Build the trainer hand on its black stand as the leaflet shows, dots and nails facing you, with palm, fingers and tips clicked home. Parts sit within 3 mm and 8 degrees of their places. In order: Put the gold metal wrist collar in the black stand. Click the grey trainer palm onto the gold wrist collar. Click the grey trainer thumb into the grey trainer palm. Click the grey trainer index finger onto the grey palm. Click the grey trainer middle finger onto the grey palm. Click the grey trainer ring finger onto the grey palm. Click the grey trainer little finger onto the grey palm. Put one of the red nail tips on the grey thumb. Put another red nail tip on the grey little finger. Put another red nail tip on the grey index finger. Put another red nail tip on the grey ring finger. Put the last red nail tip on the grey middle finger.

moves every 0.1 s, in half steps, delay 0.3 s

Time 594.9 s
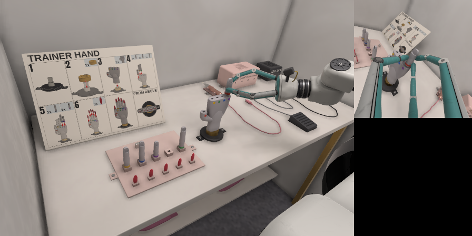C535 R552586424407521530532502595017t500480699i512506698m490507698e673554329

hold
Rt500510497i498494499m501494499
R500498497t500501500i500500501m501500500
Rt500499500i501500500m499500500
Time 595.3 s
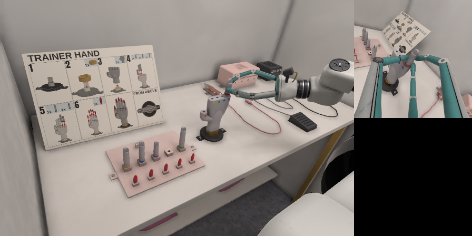C535 R552587424407521530532502595017t500480699i512506698m490506698e673554329

Rt500499500i502500500m498500500
Rt500499500i503501500m497501500
Rt500498500i503501500m497501500
Rt500497500i503501500m497501500
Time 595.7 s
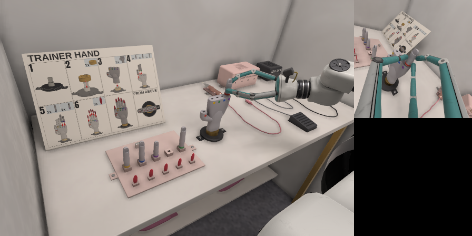C535 R552587424407521530532502595020t500478699i512508698m489507698e673554329

Ri503501500m497501500
Rt500500499i504502501m494503501
Rt500502500i504503501
Rt500501500i503502501m496502501
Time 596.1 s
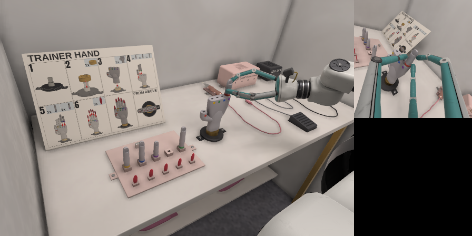C535 R552587424407521530532502595027t500475700i516509698m486509698e673555329

Ri502501500m498501500
hold
Ri501501500
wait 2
R511480492
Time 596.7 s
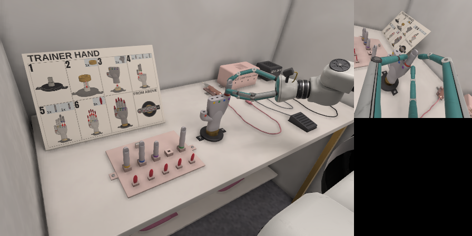C535 R552587424407521530532502595035t500476699i521512699m479512699e673555329

R523460488502498499500
R529432489506488495500
R524414492510476490500t500502500i498499500m502499500
R513412498513468488500i497498499m503498499
R504424499514466485500t500510497i488493496m512493496
R498442501518460477500t500501500i500499500m500500501
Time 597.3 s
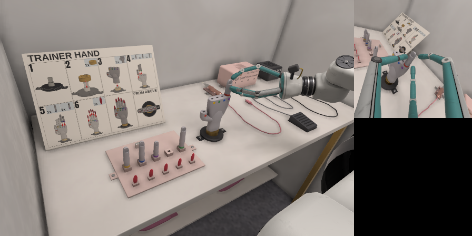C535 R555582423407522529530501595035t500476699i521512699m479512699e673554326

R492460503524454468500t500507498i492495498m508496498
R486472505528454457500t500497502i504503502m495503502
R484478504533456449500
R484478502533462444500
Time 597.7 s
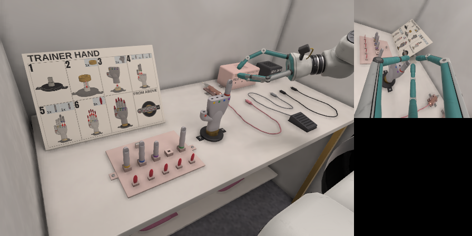C535 R557570422405528514512492599019t500482698i513508697m487508697e672552333

R483482500534464441500i502501501
R482484498533466439500
R479486498533464439500
R479486498531464441500
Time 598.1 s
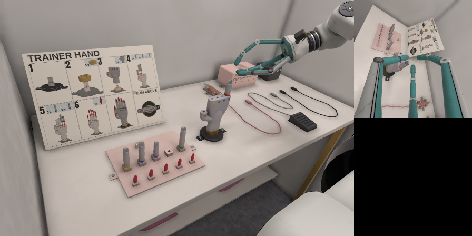C535 R555568422414551497483476596027t500480700i517510699m482510699e665546347

R476488498530462439500
R476490498527462438500
R474492499524460438500e415442574
R474494499521460440500
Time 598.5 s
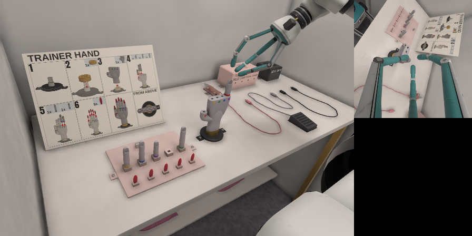C535 R554568422436577494455470584028t500480700i518511700m482510699e657539359

R476496498518458440500
R476500495517460441500
R478508494515464445500
R484524494511474460500
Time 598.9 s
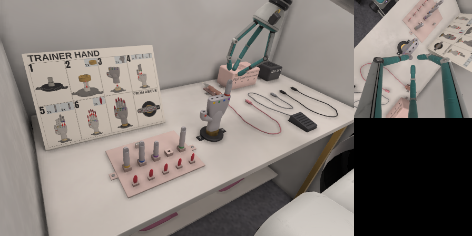C535 R552569423466594495429478567028t500480700i518511700m482510699e644530372

R489538495
R498534497
R500520497
hold
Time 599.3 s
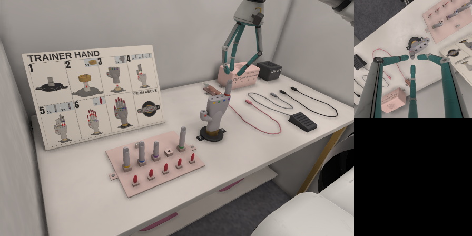C535 R550571422496600499414497550028t500480700i518511700m482510699e630523380

hold
hold
hold
hold
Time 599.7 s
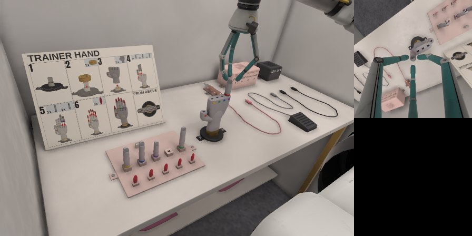C535 R550575423501600500412500548028t500480700i518511700m482510699e629524381

R499510498500502500500
R500522497
R500536497500502500500
R500540497t500503500i498498500m502499500
R499534496t500505500i496497500m504498500
R498524497t500505500i496497500
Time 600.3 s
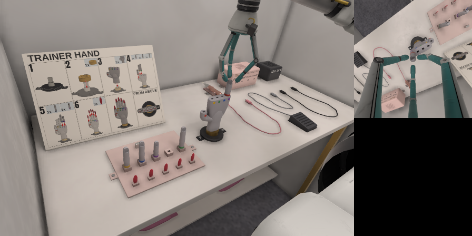C535 R550577423501600500413501548028t500480700i518511700m482510699e629525381

R498512497t500505500i496498500m503498500
Rt500505500i495498500m503498500
Rt500501500i499500500m499500500
Rt500508497i489494496m510494497
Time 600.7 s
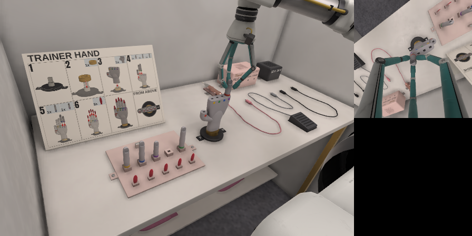C535 R550583423500600500413500549020t500484700i514508700m485509699e630527381

Rt500517493i479488490m521488491
Rt500523490i471483485m529483486
Ri472484486
Rm529484486
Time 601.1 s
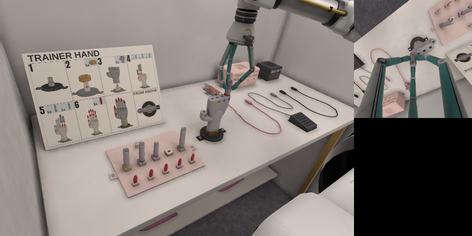C535 R550583422500600500413500549016t500487700i512507700m486508699e630527381

Rt500520492
hold
hold
R500482497e500490497
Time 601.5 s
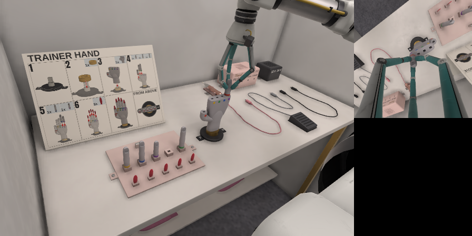C535 R550584423500600500413500549013t500489698i511507699m487508699e630527381

R498466497
R490450490
R478446479
R448462459504500502500
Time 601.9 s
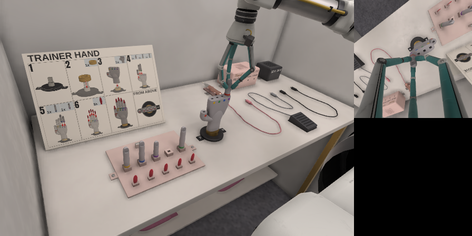C535 R551583423500600500413500549013t500489698i511507699m487508699e630527381

R423484437
R406508425507500503500e463488517
R406526425505500504500t500519493i471485487m530483486e458488518
R428542448
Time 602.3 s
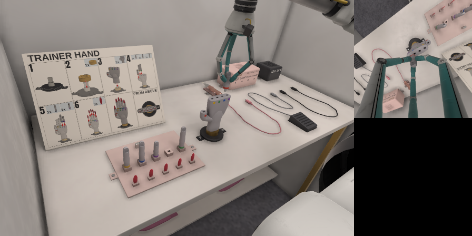C535 R546576419500600501413499549013t500489698i511506699m487508699e628524381

R456554473
R481564494
R495562506
R499544506
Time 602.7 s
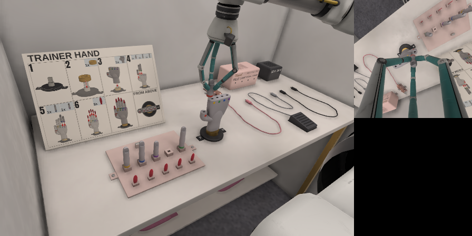C535 R532580409499600504413497549013t500489698i511507699m487508699e621521384

hold
hold
R500500497
hold
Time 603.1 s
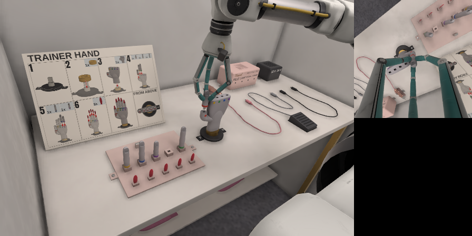C535 R531590410498600503413497549013t500489698i511507699m487508699e621525386

Ri471486486m531484485
hold
hold
R500500497501502502500
R502504499501504504500
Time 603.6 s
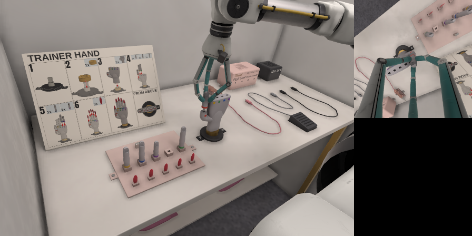C535 R531591410498600503413497549013t500489698i511507699m487508699e621525386

R503510498
R500516497
R499518496
R498520497
R500518497t500518494i470487486
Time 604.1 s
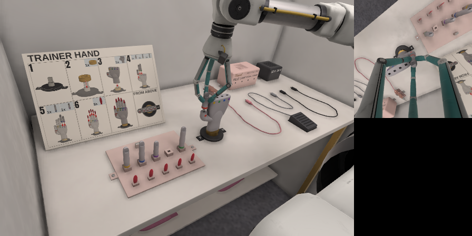C535 R531591410497600504414495550013t500489698i511507699m487508699e622526385

R500518497
R500516497
R499522498
R499524498
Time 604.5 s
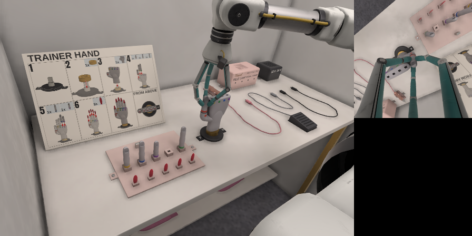C535 R531595410496600504414495550013t500489698i511507699m487509699e622528385

hold
R499514498t500521491i473484487m528483487
R499506498
R499498498
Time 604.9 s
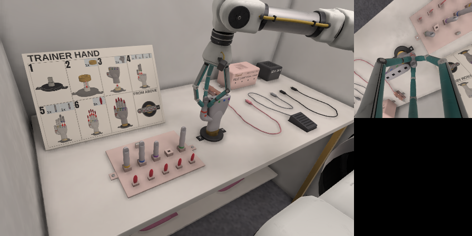C535 R531595410496600504414494550013t500489698i511507698m487508698e623528385

R500492497
R500490497
hold
hold
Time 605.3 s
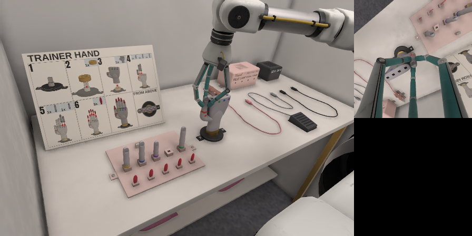C535 R531595410496600504414495550013t500489698i511506698m487508698e622528385

hold
hold
hold
hold
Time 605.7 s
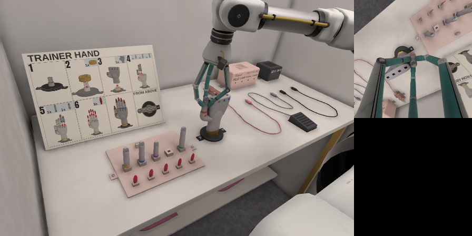C535 R531595410496600503414495550013t500489698i511506699m487508699e623528385

R499496498t500511496i485492494m514491494
R499500498t500501500i499500500m500500501
Rt500499500i501500500m499500500e502496499
Rt500499500i501501500m499501500
Rt500499499i501501499m498501499
hold
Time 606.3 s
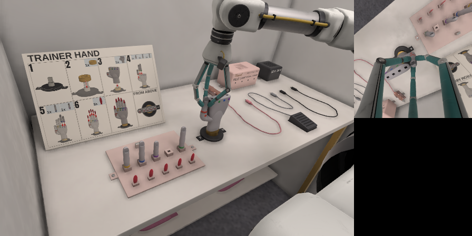C535 R531595410496600504414495550016t500487698i513507699m486509699e623528385

R499500496t500499500
hold
R499488498
R498468501
R496446501
R492428496
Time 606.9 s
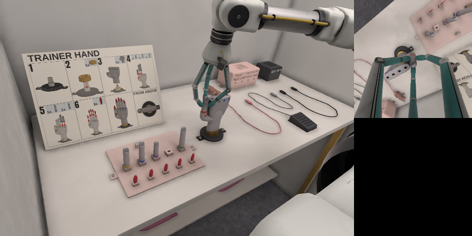C535 R531595410496600504414495550020t500485698i514508698m484510698e623527385

R476428480502496499500i502501501
R450442462502488499500t500498501m500500501
R427466444499482498500t500497501i502501501e443472517
R409488432499478498500t500497501i501501500m500500501e426474521
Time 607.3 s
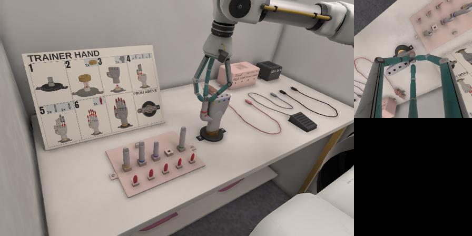C535 R530589411496600504414495550020t500485698i514508698m484510698e622525385

R402506425499476498500i501501500e418480522
R397520422499474498500m499500500e410486523
R395530420498472497500t500499500
R394538418498470497500
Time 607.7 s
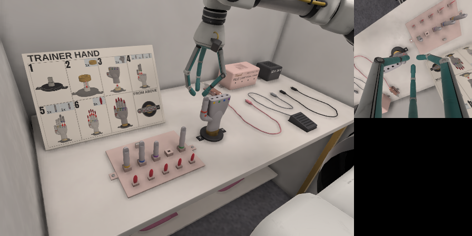C535 R521582404497600504410495543024t500482699i516509699m484510700e613520387

R394544418498468497500
R395546420499470498500e393510513
R397548422497470500500e391510507
R397550422497470500500
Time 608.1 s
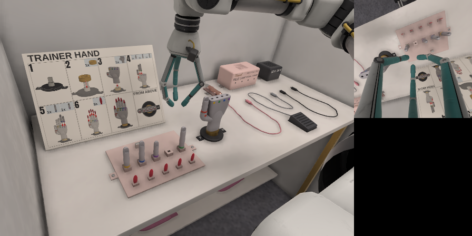C535 R504586392498600502404498529026t500481699i517509699m483510700e597518391

R399552422497470500500
R406556427499472498500
R422558440500478500500
R448560459
